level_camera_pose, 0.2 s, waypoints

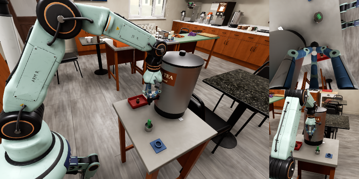R 97 400 537, 1 100 0, -91 1 41, 12, tips 0 -14 147, 12 7 146, -12 7 146. Camera 1365, 1 57 82, 100 -3 0
R524600384501600500409501541012t500500500i500500500m500500500

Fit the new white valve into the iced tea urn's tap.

R524601384501600500409501541021t500494499i506503500m494504500
